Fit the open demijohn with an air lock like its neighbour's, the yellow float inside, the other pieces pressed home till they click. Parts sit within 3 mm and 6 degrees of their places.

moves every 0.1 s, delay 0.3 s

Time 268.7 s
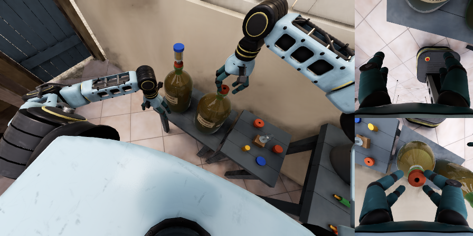C563 R552588325500600500402500522038t519473631i519527631m481527631r481473631e597546264 L473633324500600500591500458111t519566631i519434631m481434631r481566631e401578298

R557518467e537508457
R556524467
R555530468
R553534469
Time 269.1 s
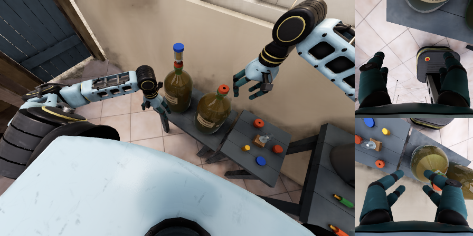C563 R568589316500600501402500522038t519473631i519527631m481527631r481473631e609547252 L473633324500600500591500458111t519566631i519434631m481434631r481566631e401577298

R552537470
R550538471
R549541472
R547542472
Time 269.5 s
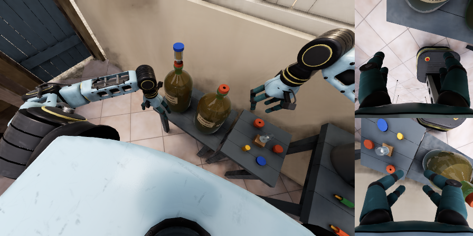C563 R585599306500600501402500522038t519473631i519527631m481527631r481473631e618552237 L473633325500600500591500458111t519566631i519434631m481434631r481566631e401577298

R545545473
R543546474
R539544476e504505473
R534541480
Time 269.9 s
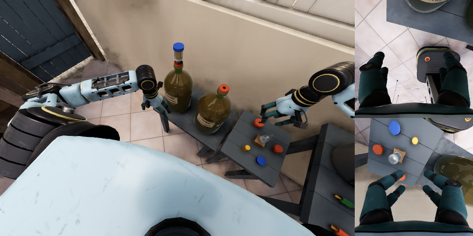C563 R600612298500600500402500522038t519473631i519527631m481527631r481473631e622555224 L473633325500600500591500458111t519566631i519434631m481434631r481566631e401577298

R523533486
R513526491
R505515496
hold
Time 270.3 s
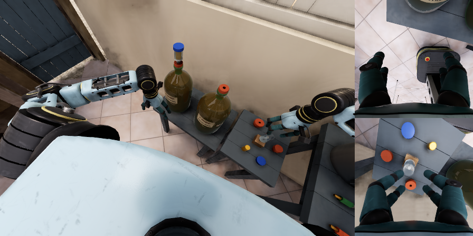C563 R611626291500600500402500522038t519473631i519527631m481527631r481473631e623557217 L473633325500600500591500458111t519566631i519434631m481434631r481566631e401578299

hold
hold
hold
hold
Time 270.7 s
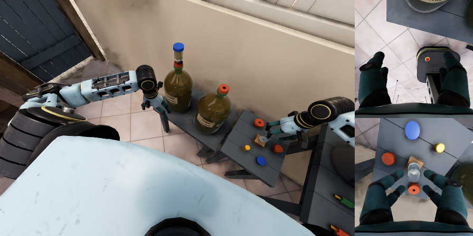C563 R613630290500600500402500522038t519473631i519527631m481527631r481473631e623558216 L473633325500600500591500458111t519566631i519434631m481434631r481566631e401578298

hold
R499499500
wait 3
R500505499
R500512498
R500519498
R500523499
R499524499
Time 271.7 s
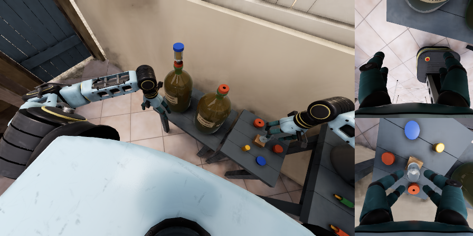C563 R612630290500600500402500522038t519473631i519527631m481527631r481473631e623559216 L473633325500600500591500458111t519566631i519434631m481434631r481566631e401578298

R499522500
R499518499
R500513499
R500508499
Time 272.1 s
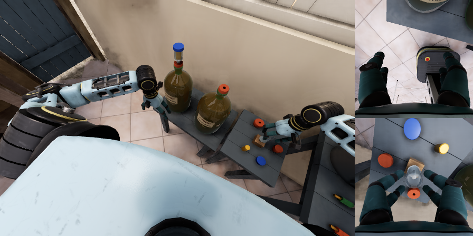C563 R613638290500600500402500522038t519473631i519527631m481527631r481473631e622561218 L473633325500600500591500458111t519566631i519434631m481434631r481566631e401578298

hold
hold
hold
hold
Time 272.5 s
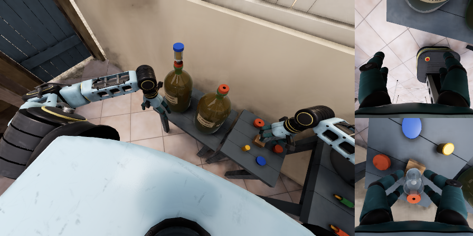C563 R612642290500600500402500522038t519473631i519527631m481527631r481473631e622563218 L473633325500600500591500458111t519566631i519434631m481434631r481566631e401578298

Rt500505500i500496501m500496501r500504501
hold
Rt500506500i500495500m500496500r500504500
Rt500506500i500494500m500495500r500505500
Rt500506500i500494500m500494500r500506500
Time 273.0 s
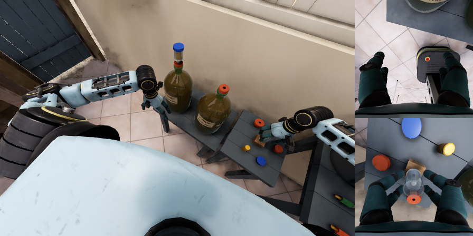C563 R612642290500600500402500522032t519476631i519525631m481525631r481475631e622563218 L473633325500600500591500458111t519566631i519434631m481434631r481566631e401578298

Rt500506500i500494500
Rt500506500i500494500m500495500r500505500
Rt500501500i500494500m500497500r500505500
Ri500499500m500500499r500506500
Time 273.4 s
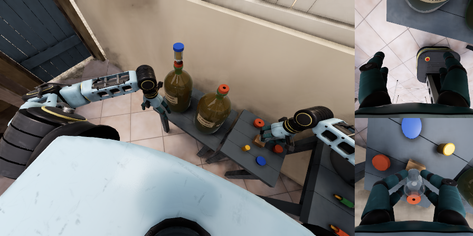C563 R612642290500600500402500522020t519483631i519519631m481519631r481481631e622563218 L473633325500600500591500458111t519566631i519434631m481434631r481566631e401578298

Rt500504498i500495498m500495498r500504498
Rt500510496i500489495m500489496r500509496
Rt500510496i500486494m500486495r500511495
Rt500509497i500487495m500487496
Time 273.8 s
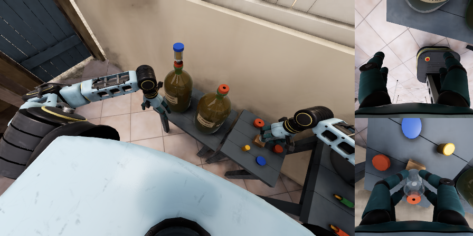C563 R612642290500600500402500522018t519484631i519518632m481519631r481483632e622563218 L473633325500600500591500458111t519566631i519434631m481434631r481566631e401578298

hold
Rr500511496
hold
hold
R500492500
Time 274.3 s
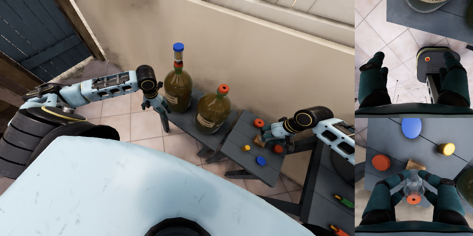C563 R612642290500600500402500522013t519486631i519516631m481517631r481484631e622563218 L473633325500600500591500458111t519566631i519434631m481434631r481566631e401578298

R500484500
R500471500
R497462500
R486455507
R472453515t499509497i500486495m500487495r500512495
R462452521t499510496i500485494m500485494r500514494e498489525
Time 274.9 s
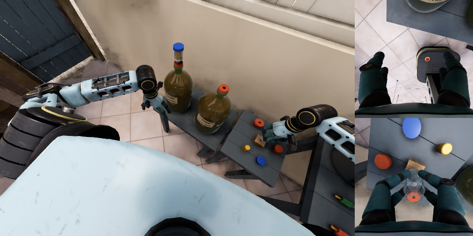C563 R612637290500600500402500522013t519486631i519516631m481517631r481484631e622560217 L473633325500600500591500458111t519566631i519434631m481434631r481566631e401578298

R457452523t499511496i500483493m500483494r500516494
R457450523r500515494
R457450523
R457449523
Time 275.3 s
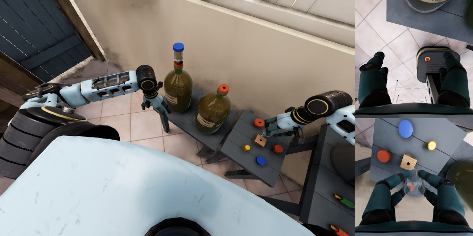C563 R604622295501600500402501522013t519487630i519516631m481517631r481485630e622557222 L473633325500600500591500458111t519566631i519434631m481434631r481566631e401578299

R457450523
R457450523
R457450523
R457450523e479480541
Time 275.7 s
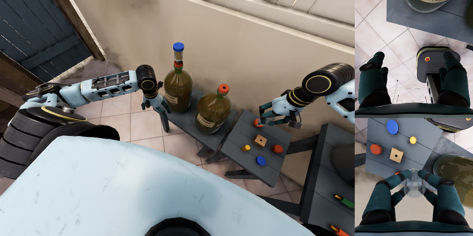C563 R591606302501600500402501522012t519487630i519515631m481517631r481485630e620553233 L473632325500600500591500458111t519566631i519434631m481434631r481566631e401578298

R457451524t499509497i500486495m500486495r500513495e475477540
R456451524t499507498i500488496m500488496r500510497
R455453524r500511496e469471538
R454454524r500510496e465466536
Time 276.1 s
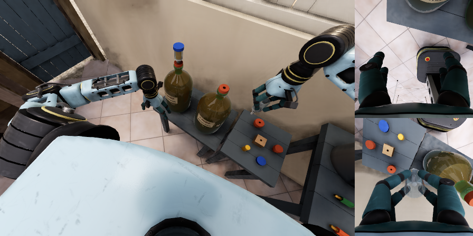C563 R578591310501600500402501522012t519487630i519515631m481517631r481485630e614548246 L473633325500600500591500458111t519566631i519434631m481434631r481566631e401577298

R453457525e461466534
R454464524t499509497i500487495m500487495r500512495e460466529
R457473523t499510496i500485494m500485494r500514494e460473526
R465484518t499511496i500483493m500483494r500516494e468481519
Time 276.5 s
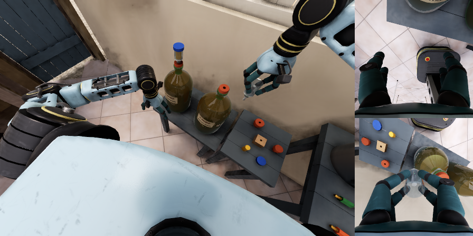C563 R563576318501600499402501522013t519486631i519515631m481517631r481484631e603538258 L473633325500600500591500458111t519566631i519434631m481434631r481566631e401578298

R474494513
R485499507r500515494
Rt499509496i500486494m500486494r500513495
Rt499507497i500488495m500488495r500510496
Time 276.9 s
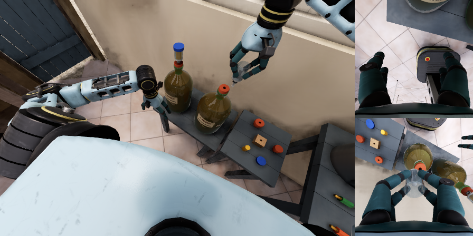C563 R550568325501600499402501522012t519487631i519515631m481517631r481485631e592531265 L473633324500600500591500458111t519566631i519434631m481434631r481566631e401577298

hold
hold
Rm500488496
hold
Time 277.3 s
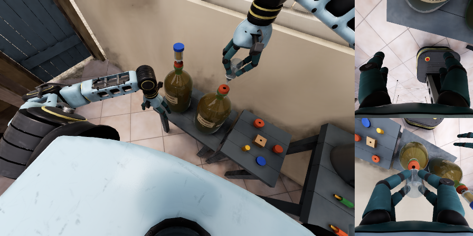C563 R548568327500600500402500522013t519487631i519515631m481517631r481484631e591531266 L473633324500600500591500458111t519566631i519434631m481434631r481566631e401578298

hold
R502500498
hold
hold
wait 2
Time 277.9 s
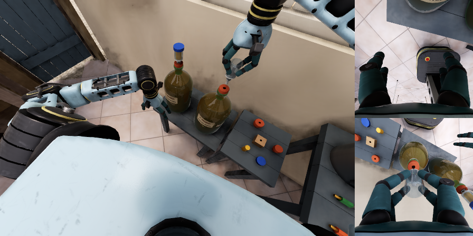C563 R548568327500600500402500522013t519486631i519515631m481517631r481484631e591531266 L473633324500600500591500458111t519566631i519434631m481434631r481566631e401578298

R501506499501500501500
R501513499502500501500
R501517499
R501518498
R500517498
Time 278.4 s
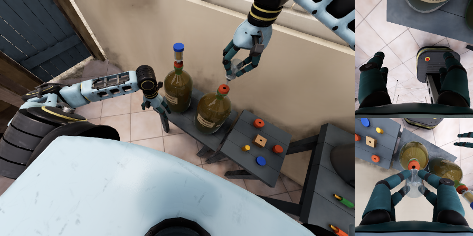C563 R548570327500600501402500522013t519486631i519515631m481517631r481484631e592532266 L473633324500600500591500458111t519566631i519434631m481434631r481566631e401578298

R500518498
R501518499
R501517499
hold
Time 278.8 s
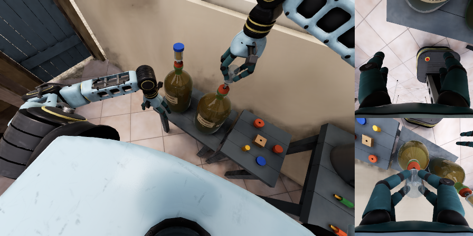C563 R548576327500600502402499522013t519486631i519515631m481517631r481484631e593535265 L473633324500600500591500458111t519566631i519434631m481434631r481566631e401578298

R500506498
R500502499
hold
Rt499509497i500486495m500486495r500513495
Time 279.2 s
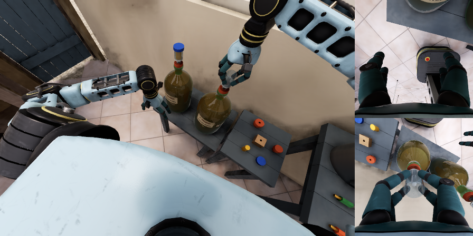C563 R548580327500600502402499522013t519486631i519515631m481517631r481484631e594537265 L473633324500600500591500458111t519566631i519434631m481434631r481566631e401578298

Rt499510496i500485494m500484494r500515494
R501502499t499511496i500484494r500516494
R501505499
R501508499
R500511499i500484493r500515494
R500512499
R501511500500500500500
R501506500
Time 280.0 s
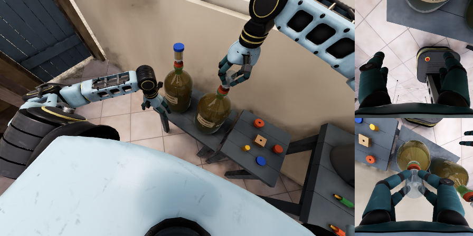C563 R548580327499600502402499522012t519487631i519515631m481517631r481485631e594537266 L473633325500600500591500458111t519566631i519434631m481434631r481566631e401578299

R501499500
R501495500
hold
hold
